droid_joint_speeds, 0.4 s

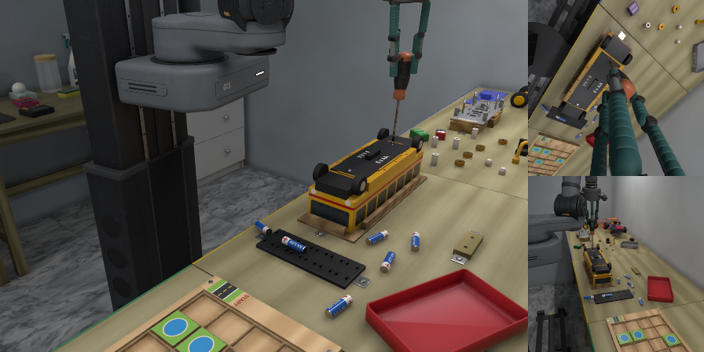R joints 6 -57 14 113 -10 54 -125, 416 262 281, 3 12 -99, 34 93 12, 37. Torso joints 819. Base. Camera 594 -700 461, -42 80 -42, 88 47 0

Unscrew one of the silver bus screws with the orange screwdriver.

[0.02, 0.01, -0.04, -0.09, -0.01, 0.17, -0.34, 0.99, 0.001, 0.000, 0.000, 0.000]
